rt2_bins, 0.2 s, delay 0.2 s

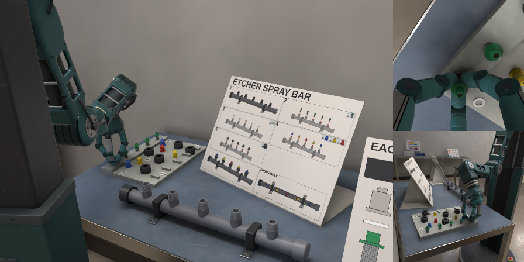R 450 27 38, 0 0 -100, -26 -97 0, 7, tips 0 -11 152, 11 6 152, -11 6 152. Base. Camera -610 -416 556, 92 15 -37, 14 -99 -6

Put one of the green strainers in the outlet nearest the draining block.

0 112 116 141 128 128 116 255 128 128 128 128 128 128 128 128 128 128 128 128
